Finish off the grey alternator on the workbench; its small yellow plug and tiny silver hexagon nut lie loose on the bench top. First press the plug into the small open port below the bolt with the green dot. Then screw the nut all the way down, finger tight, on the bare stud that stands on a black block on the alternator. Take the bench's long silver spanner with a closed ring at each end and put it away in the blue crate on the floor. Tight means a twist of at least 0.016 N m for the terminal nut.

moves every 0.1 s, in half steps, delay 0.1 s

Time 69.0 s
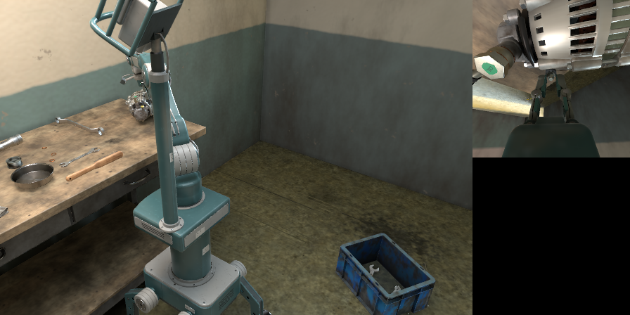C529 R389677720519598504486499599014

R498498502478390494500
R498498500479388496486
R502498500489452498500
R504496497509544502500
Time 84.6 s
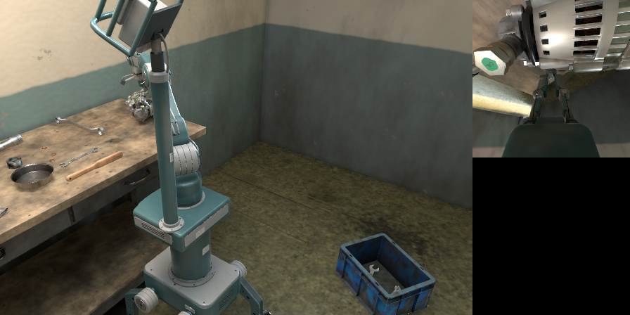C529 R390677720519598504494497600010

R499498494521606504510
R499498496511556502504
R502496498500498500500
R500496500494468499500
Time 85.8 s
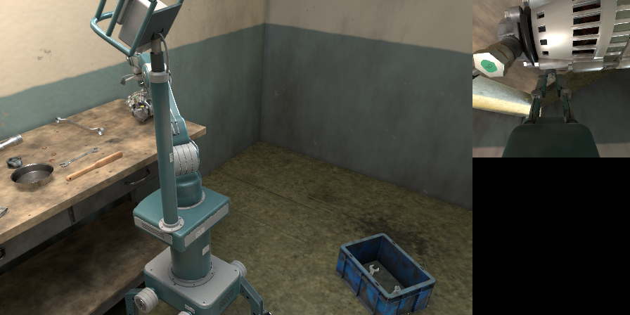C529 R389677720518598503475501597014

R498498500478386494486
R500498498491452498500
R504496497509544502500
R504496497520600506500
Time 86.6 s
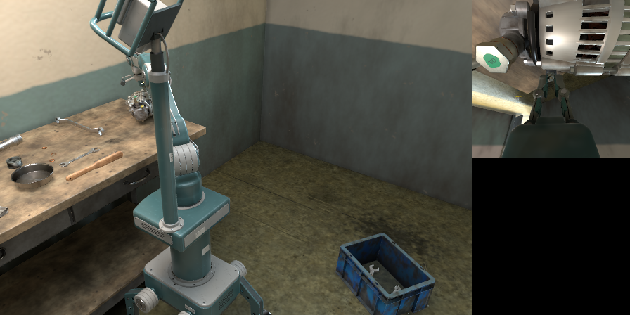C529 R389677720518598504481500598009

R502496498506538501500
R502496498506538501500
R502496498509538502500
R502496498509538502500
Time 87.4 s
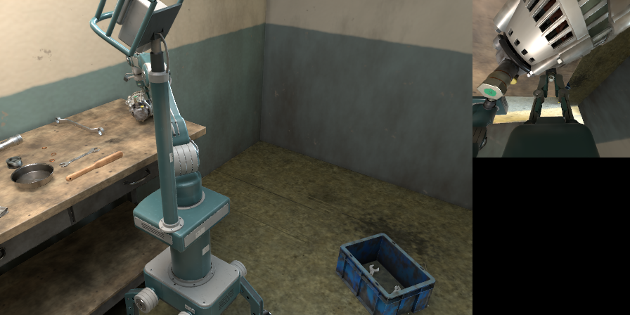C529 R389677719518598504539489591009

R501496496509536502500
R502496498502508502510
R502496500491450498505
R502496502483406495500
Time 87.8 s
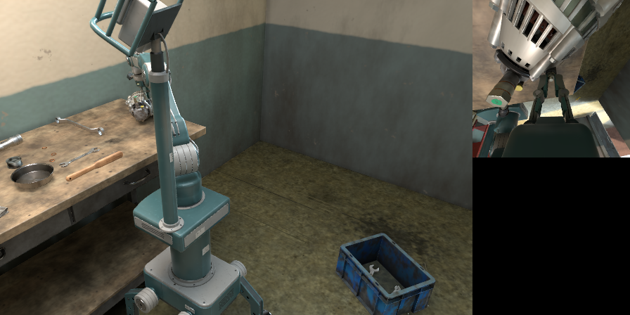C529 R389677719518598504557486581011

R502496502478388494500
R500496502476384495500
R500496502476384495500
R500498502478382494500
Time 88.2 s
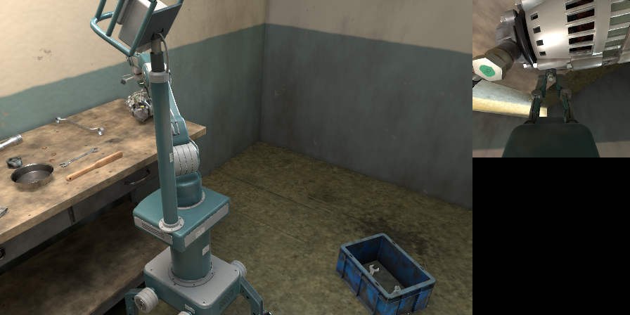C529 R390677720519598504483499599014

R498498500479384496500
R498498500485420497486
R502496498502510500500
R503496495515584503500
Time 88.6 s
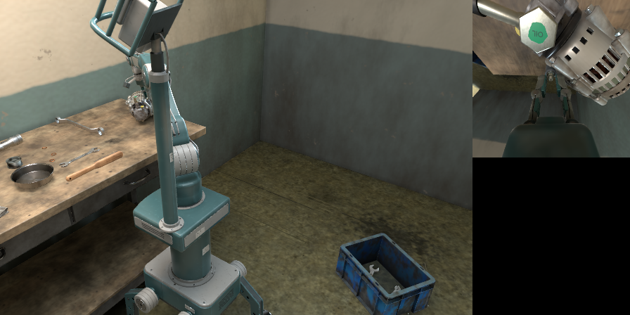C529 R389677721518598504420513558014

R503496493522612506500
R501496494524616505500
R501496494522616506500
R499496494520606506500
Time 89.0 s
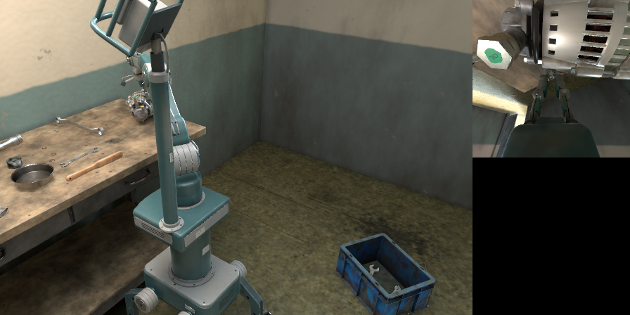C529 R390677720519598504478500598010

R499496496515574503500
R499496496511548502500
R500496498509538502500
R500496498509538502500
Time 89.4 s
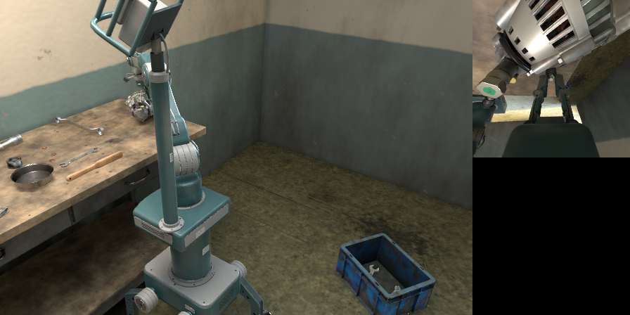C529 R390677719519598504537490592010

R500496498509538502500
R500496498507528503510
R500496498500502500503
R500496500496476499500
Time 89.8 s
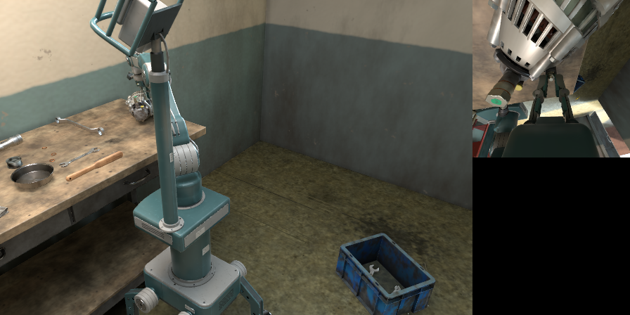C529 R389677719519598504560486579011

R500496500494464499500
R504496499494462499500
R504496497494462499500
R502496498491458498500
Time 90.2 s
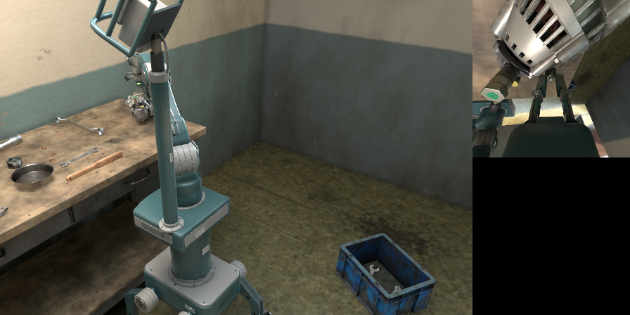C529 R389677719518598504541489591014

R502496500487434497500
R500498502483408495500
R500498502485416497500
R500498500489442498500
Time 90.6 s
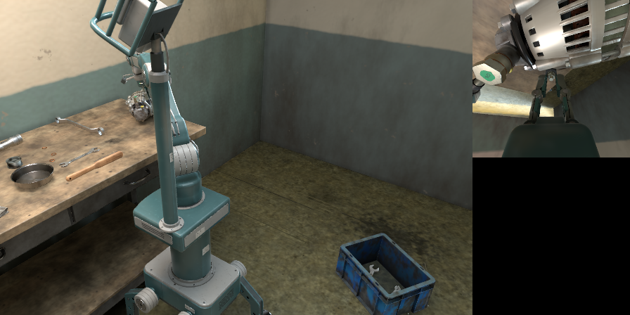C529 R390677720519598504493497600014

R502496500491458498500
R502496500491462498500
R500496500494462499500
R500496500494462499500
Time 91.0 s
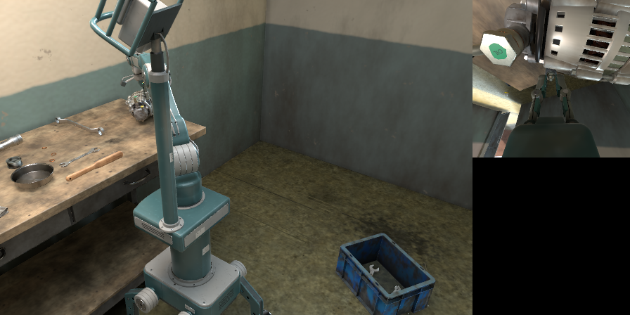C529 R390677720519598504457505590014

R500496498489442496500
R500498500485418495500
R500498500487434498500
hold
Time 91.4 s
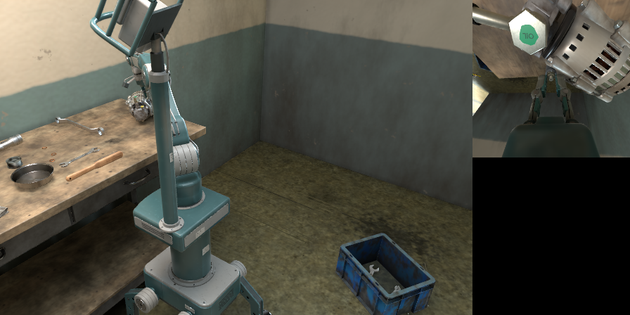C529 R389677721519598504422512562014

R500496498
R500496498500500500500
hold
R502496498500502500487
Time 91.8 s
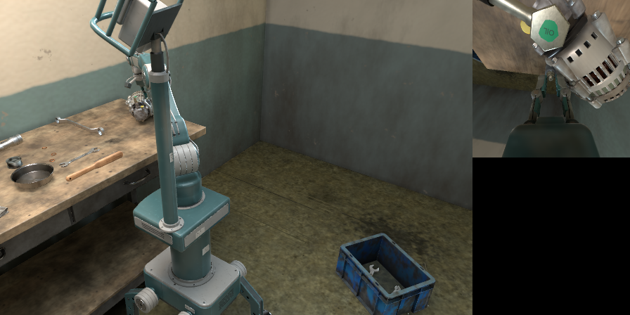C529 R389677721518598504416514552014

R503496495506534501500
R503496495515576503500
R503498495521604504500
R503498493522612506500
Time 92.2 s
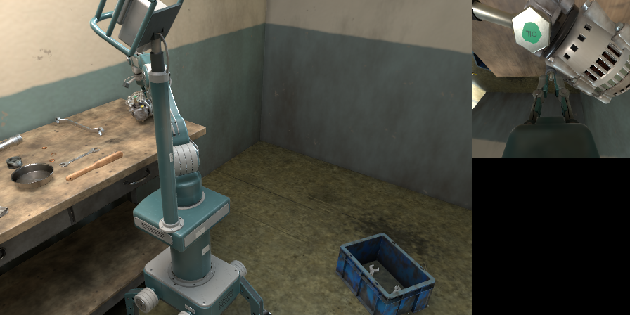C529 R389677720518598504432510573009

R501498496517588505500
R499498496511558502500
R499498496509542502500
R499498496509538502500
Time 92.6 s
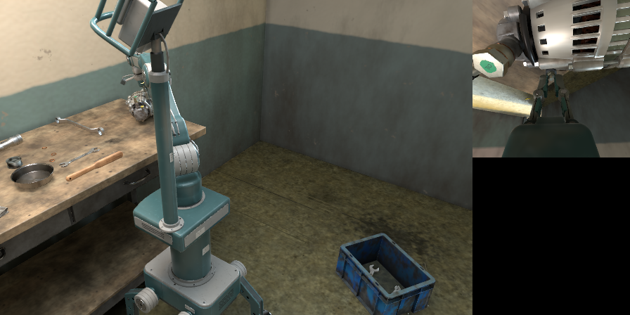C529 R390677720519598504491498600009

R502496498496484499500
hold
hold
hold
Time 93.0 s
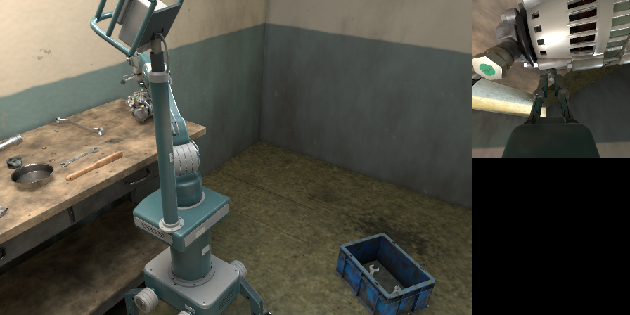C529 R390677720519598503492498600009

hold
R500498498502500500510
R500498498500494500505
R500498498494470499500
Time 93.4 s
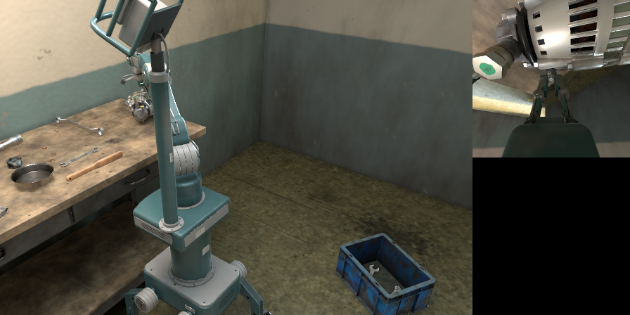C529 R390677720519598504491498600009

R502498500489448498486
R502498500494460499500
R502496498498484498500
hold
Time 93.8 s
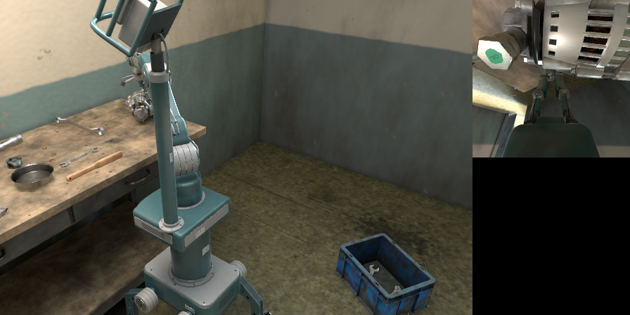C529 R390677720518598504466503594010

R502496498500500500500
hold
hold
R502496498502512502500
R502496498504524501500
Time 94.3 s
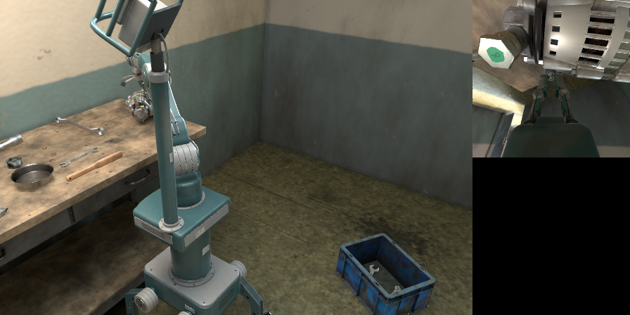C529 R389677720519598504464503593010

R502496498506528501500
R502496498506526501500
R501498496506526501500
R501498496504528501500
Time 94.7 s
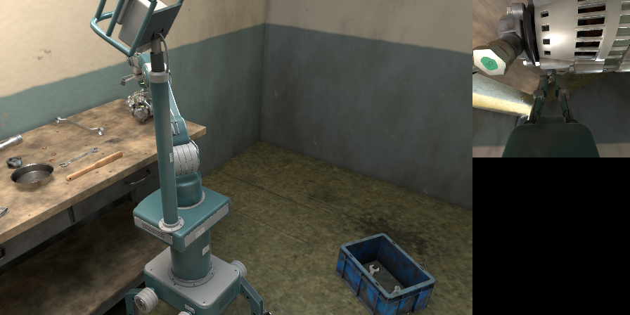C529 R390677720519598504485499599009

R502498498504528501500
R502498498504528501500
R502498498506526501500
R501498496507526503500
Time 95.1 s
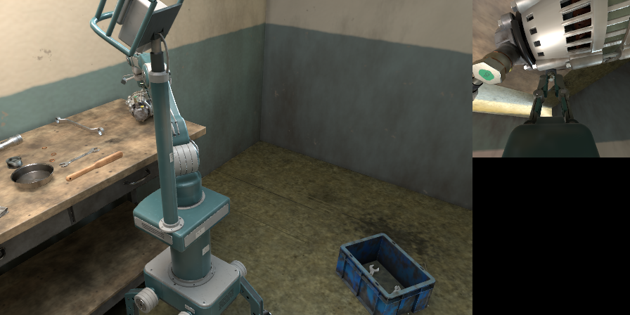C529 R390677720519598504503496600009

R502496498498492500500
hold
hold
hold
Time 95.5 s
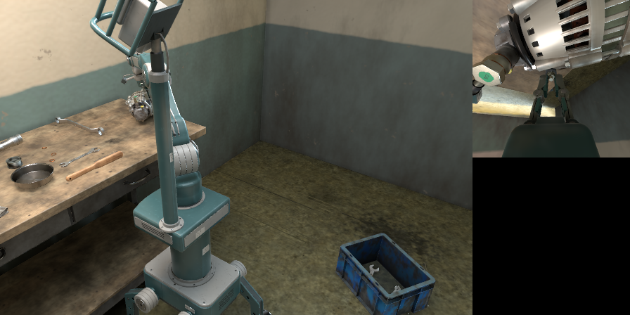C529 R390677720519598504505496600009

hold
R502496498500500500510
R502496498500500500508
hold
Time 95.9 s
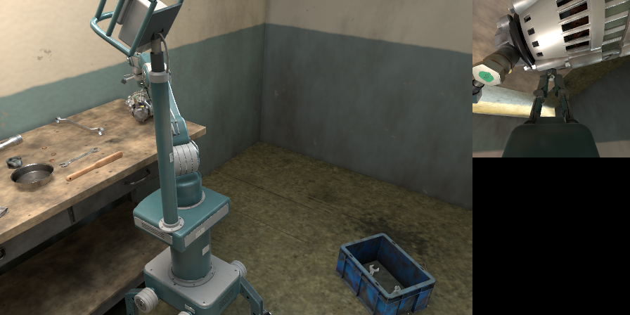C529 R390677720519598503505496600011

hold
R500498498
hold
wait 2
R502496498500500500483
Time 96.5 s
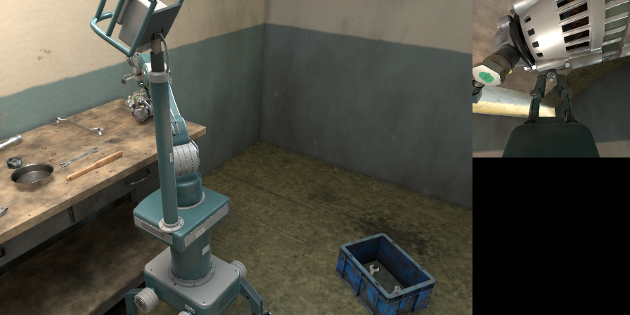C529 R390678720519598503505496600017

R502496498500502500500
R502496498504514499500
R500496498506526501500
R500496498507532503500
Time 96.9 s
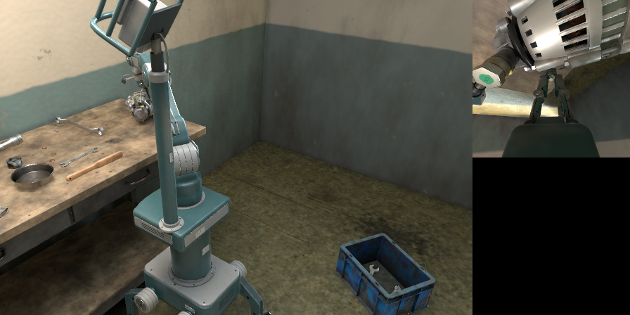C529 R390677720519598504511494599009

R500496498507534503500
R500496498507534503500
R500498498509534502500
R500498498509536502500
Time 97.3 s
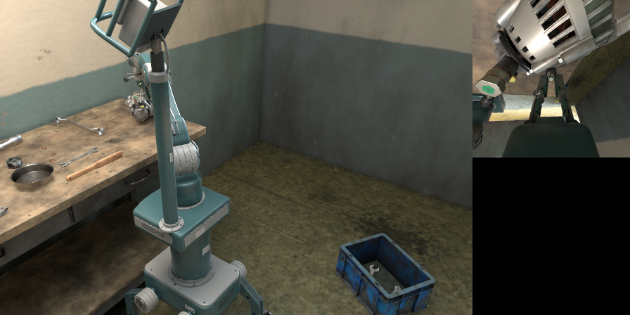C529 R390677719519598503534490593010

R498498498507536503500
R498498498507534503500
R498498498509532502500
R496498501506522501500
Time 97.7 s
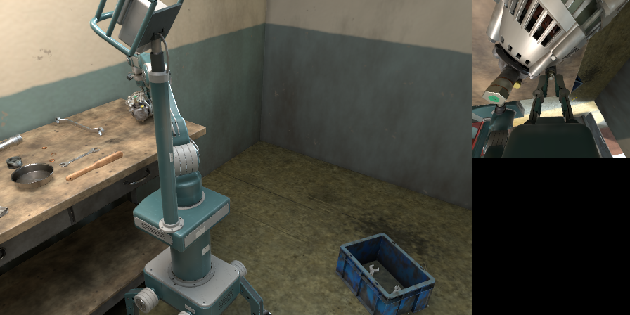C529 R390677719519598503556487581010

hold
hold
hold
R500496500
R500494498500500502510
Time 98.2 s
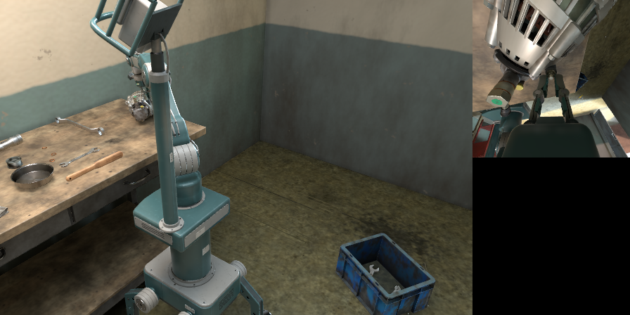C529 R390677719519598503562485577010

R500494498500500502506
hold
hold
hold
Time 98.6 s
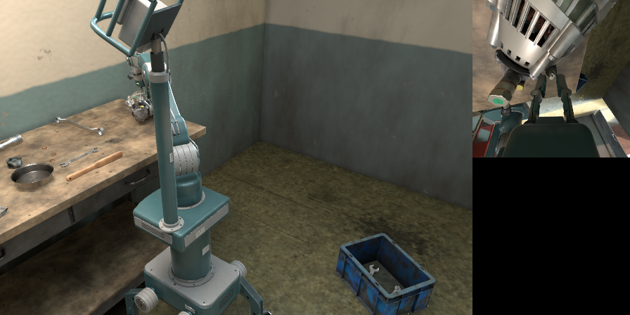C529 R389677719519598503562486577016

hold
R497470496
R488444490502500502505
R469426470506498511500
R452426445510496520513
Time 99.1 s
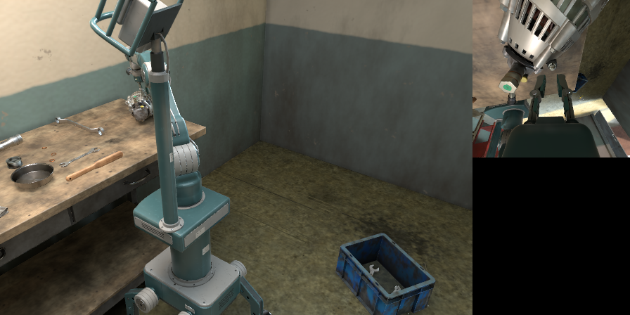C529 R387670717517598505562486577021

R434446420514496528500
R425478405517496533512
R425506401518496537500
R425524401518496537505
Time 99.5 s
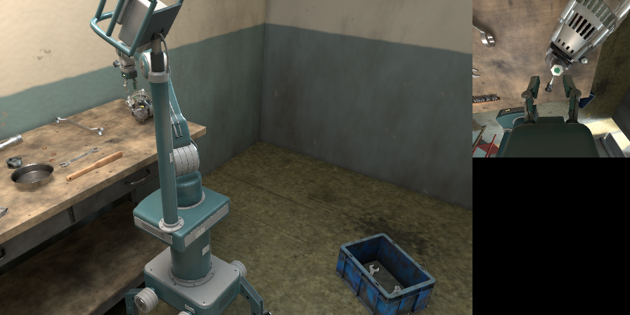C529 R373661700495599516562490578040

R427542405517496535500
R433554412517496535500
R439568421515496532500
R445578432512496528500
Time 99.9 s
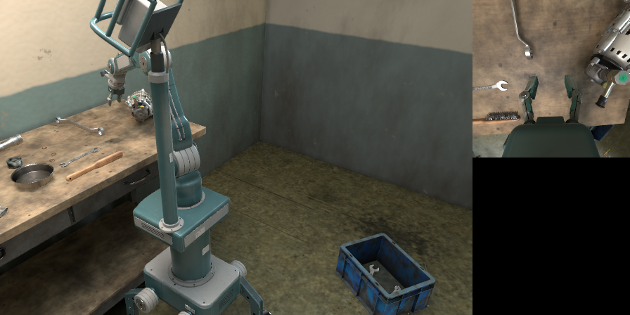C529 R357672680470591528562496578042

R455578458508498519500
R464572483504498511500
R471558500503498505500
R483538508
